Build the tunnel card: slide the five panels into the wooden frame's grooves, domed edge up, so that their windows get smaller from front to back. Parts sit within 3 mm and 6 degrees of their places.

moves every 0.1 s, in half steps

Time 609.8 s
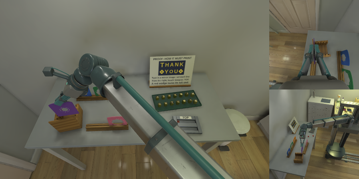C551 R424607325426566487484501599001e480573314

R441522503498492501500
R473518501
R490512500
hold
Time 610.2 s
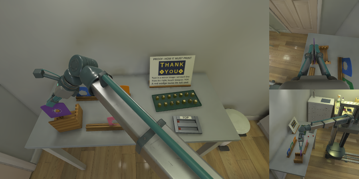C551 R414610325426565482479502598001e473575317

hold
hold
R501520502
R500542503
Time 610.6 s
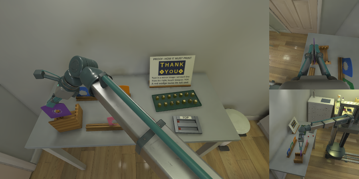C551 R414612325426565482479502598001e473576317

R500560503
R498564501
R500556500
R500548500
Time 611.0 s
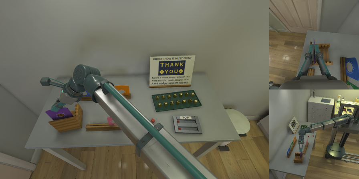C551 R414620325426565482479502598001e473584317

R502552499
R500560500
R500562500
R500558500
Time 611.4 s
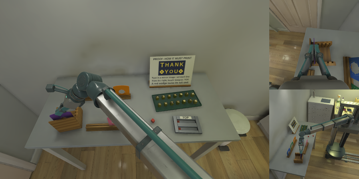C551 R414630325426565482479502598001e473591317

R500548500
R500536500
R500524500
hold
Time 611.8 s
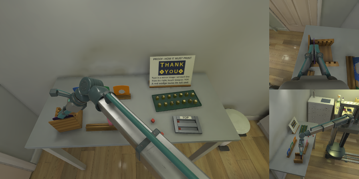C551 R414636325426565482479502598001e472597317

hold
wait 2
R501500502
R500500503500500500510
hold
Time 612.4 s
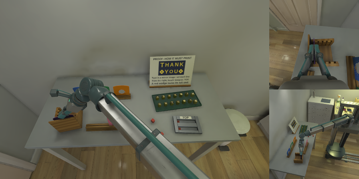C551 R414636326426565482479502598005e473598317

hold
hold
hold
R502500499500500500492
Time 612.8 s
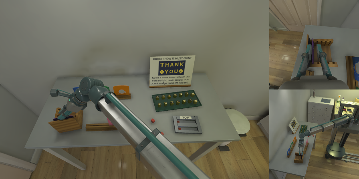C551 R414636326426565483479502598016e472598317

hold
hold
R500500500
hold
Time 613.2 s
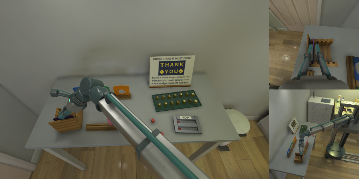C551 R414636326426565483479502598006e473598317

hold
R500476500
R505452503
R528436519
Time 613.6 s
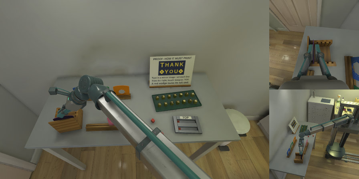C551 R414633326426565483479502598006e473595317

R554436539500502500524
R584452561500506500500
R605468575501510502500
R618486583501510502500
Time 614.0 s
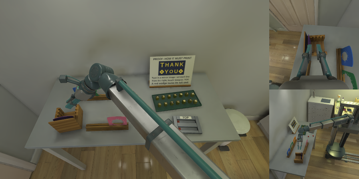C551 R424625333426565484481502598014e482588323

R623496589501510502500
R624502591501510502500
R626504589500510500500
R626504589502510499500
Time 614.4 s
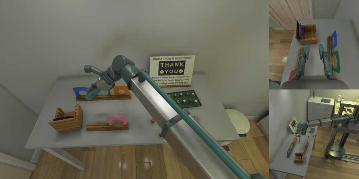C551 R446624349424564489487501599030e500588332

R626504589502510499500
R626506589503512500500
R623508589501512502500
R619518584501510502500
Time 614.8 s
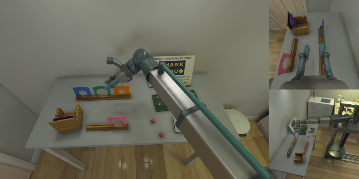C551 R464625361424564494493500600030e518589342

R609528577500508500500
R580536557
R550538535
R524528517
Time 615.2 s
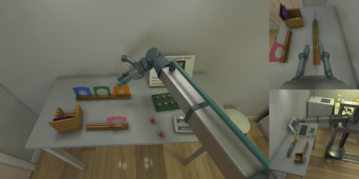C551 R478630372423564497496501600030e530593350

hold
hold
hold
hold
hold
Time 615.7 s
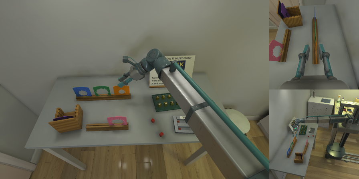C551 R479632372423564497496500600030e531595351

R498518501
R500536503
R500548503
R500546503
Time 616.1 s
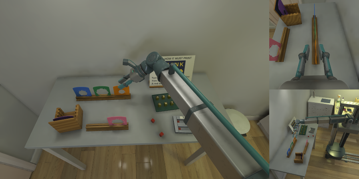C551 R479636373423564497496500600030e531598351

R500532500
R500518500
hold
R500502500500500500470
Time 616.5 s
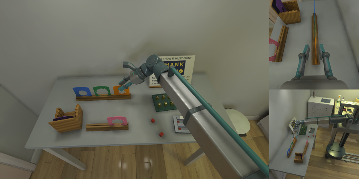C551 R479640373423564497496500600030e531602351

hold
hold
hold
hold
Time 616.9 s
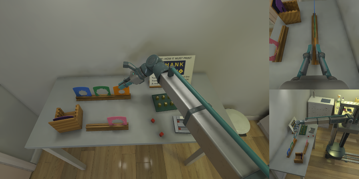C551 R479640373423564497496500600003e531602351

hold
hold
hold
hold
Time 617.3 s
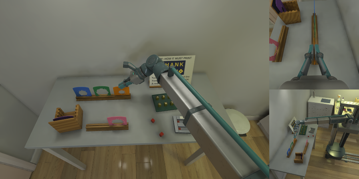C551 R479640373423564497496500600002e531602351

hold
R500474500
R499444498
R493406495
R483382488
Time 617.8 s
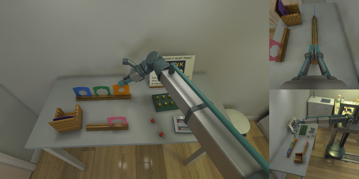C551 R479633373423564497496500600002e531596351

R463372476
R442378462
R417400446501496502500
R400424434501492502500
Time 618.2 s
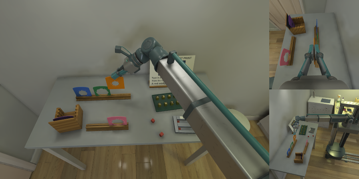C551 R473616369424565497496500600002e524579347

R385450425501488502500
R379470420500488500500
R375484418500488500500
R373494416500490500500
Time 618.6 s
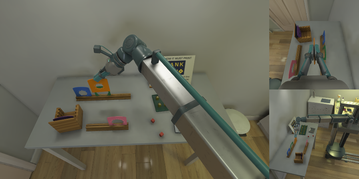C551 R455608357424564493490500600002e508574338

R373498416498490501500
R373500416498490501500
R373500416500490500500
R373500416500490500500
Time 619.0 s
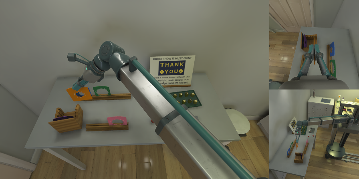C551 R433608343424564488484500599002e490573329

R381504420500490500500
R392508427500492500500
R422516446500494500500
R451522467
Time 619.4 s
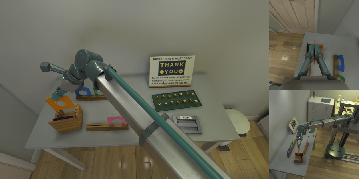C551 R415609331425565485480500598002e474574321

R478518484
hold
hold
hold
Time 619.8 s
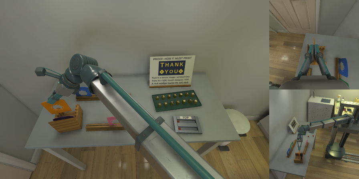C551 R413611329425565484479500598002e472576320

hold
R500526497
R502552496
R502568496
R502570496
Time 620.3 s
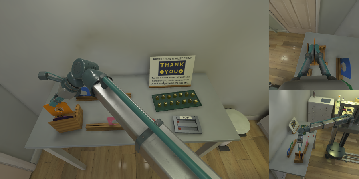C551 R413615329425565484479500598002e472581319

R502560499
R502556499
R500564500
R500574500
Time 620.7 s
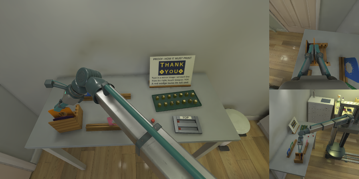C551 R413626329425564484479500598002e472590319

R500572500
R500560500
R500538500
hold
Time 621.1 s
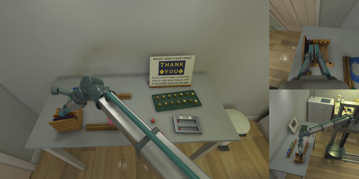C551 R413636329425565484479500598002e472599319

hold
hold
hold
R500500500500500500510
hold
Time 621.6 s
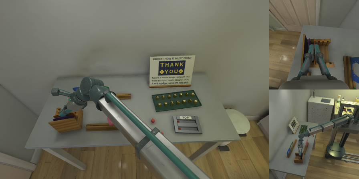C551 R413637328425564484479500598003e472599319

hold
hold
hold
R500500500500500500492
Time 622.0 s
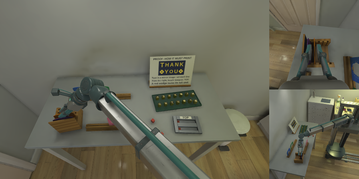C551 R413637328425565484479500598016e472599319

hold
hold
hold
hold
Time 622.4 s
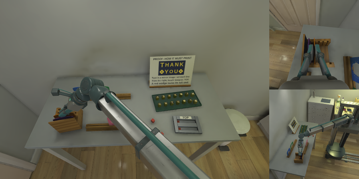C551 R413637329425565484479500598006e472599319

hold
hold
R500476500
R501450502
R502420509
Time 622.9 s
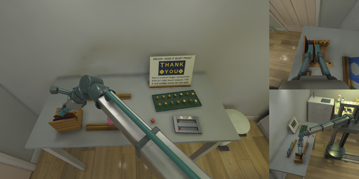C551 R413633329425564484479500598006e472597319

R504406522
R512418557498506501500
R520440591500512503524
R525470620500516503500
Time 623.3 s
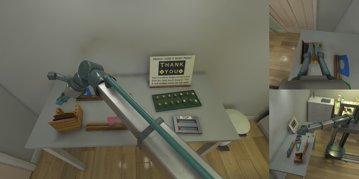C551 R414622335425564486481500598006e473586324

R528490633500518503500
R529510637500520503500
R529524637500522503500
R527542626501518502500
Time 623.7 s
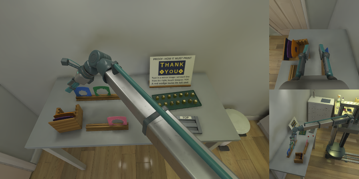C551 R419622359422563494493500600030e478586340

R524554608500514500500
R517556573
R509550541
R504532518
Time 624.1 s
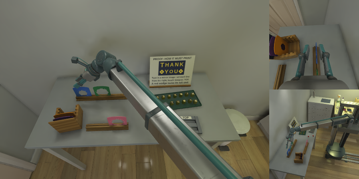C551 R422631370422563498497500600030e480593351

R502516506
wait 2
R500502500
hold
R500504500
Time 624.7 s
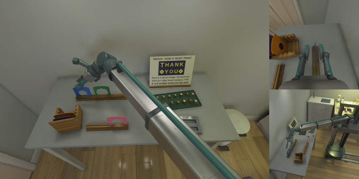C551 R422632371422563498498500600030e480595351

R498520501
R498536504
R498546504
R498544504
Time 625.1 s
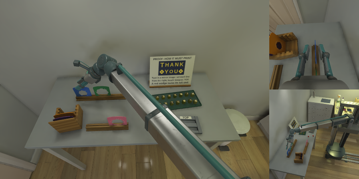C551 R422636371422563498498500600030e480599352

R500530503
hold
hold
R500504500500500500470
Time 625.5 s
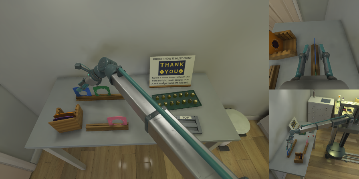C551 R422640372422563498498500600030e480602352

hold
hold
R500500500
hold
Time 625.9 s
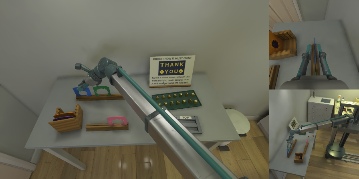C551 R422640372422563498498500600008e480603352

hold
hold
hold
hold
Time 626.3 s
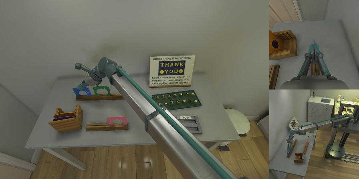C551 R422640372422563498498500600002e480603352

hold
R500476500
R499448498
R499412493
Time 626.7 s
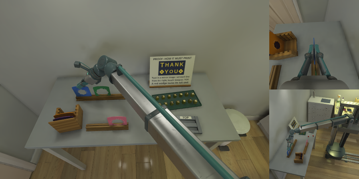C551 R422636371422563498498500600002e480600352

R496386482
R492376463
R486378443500496500500
R480396416500490500500
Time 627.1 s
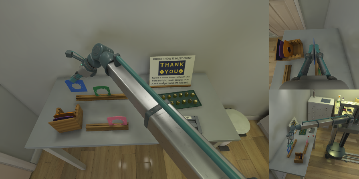C551 R421620367423563498497500600002e479584348

R473418394500484500500
R469446377501480502500
R468468368500478500500
R467488371500480500500
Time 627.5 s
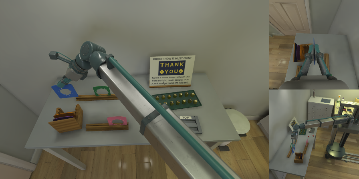C551 R416609347423563490487500599002e475575335

R472502383498482501500
R479514415
R488522449
R494518477
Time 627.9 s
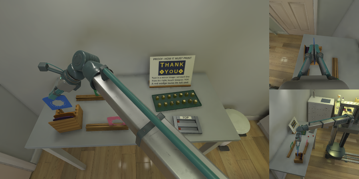C551 R412610334424563485480500598002e472576324

hold
hold
hold
hold
R501526502
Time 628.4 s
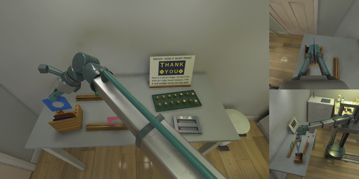C551 R412611333424563484480500598002e472577323

R501552502
R500568503
R498570501
R500560500
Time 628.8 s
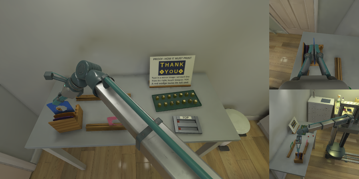C551 R412621333424563484480500598002e472585323

R500556500
R500564500
R500574500
R500572500
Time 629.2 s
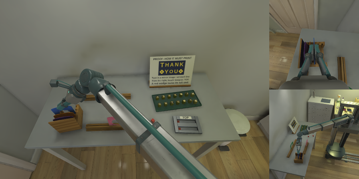C551 R412631333424563484480500598002e472594323

R500558500
R502538499
hold
hold
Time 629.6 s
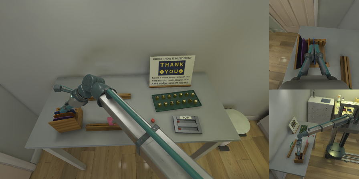C551 R412637333424563484480500598002e472600323

hold
hold
R500502500502500499510
hold
R500500500500500500506
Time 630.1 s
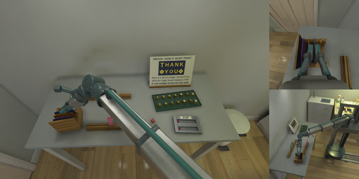C551 R412638333424563485480500598012e472600323

hold
hold
hold
hold
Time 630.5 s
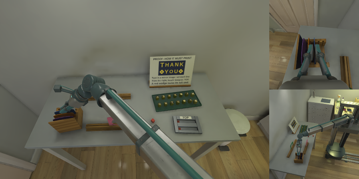C551 R412637333424563485480500598007e472600323

hold
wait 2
R500478500
R501456502
R512432499
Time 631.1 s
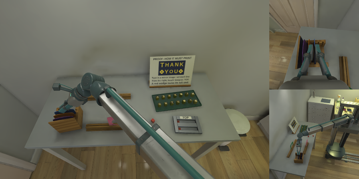C551 R412635333424563485480500598007e472598323

R530424497
R562434492502504499500
R594450487500506497523
R618470482500510497500
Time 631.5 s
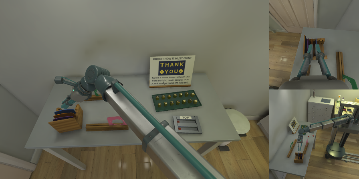C551 R422624332424563486482500598007e479589321

R629488480500510497500
R635498481500510497500
R635504481500510497500
R635506481500510497500
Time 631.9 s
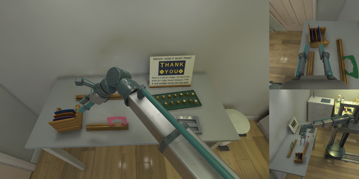C551 R443623329424564491488500599030e498587315

R636508480500510497500
R636510480500512497500
R635514481500514497500
R625526481
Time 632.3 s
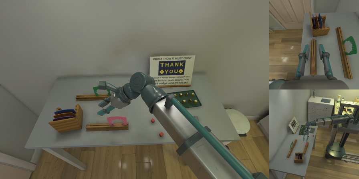C551 R465625326424565496495500600030e518588308

R609536483
R575540489
R543538494499502498500
R518526496
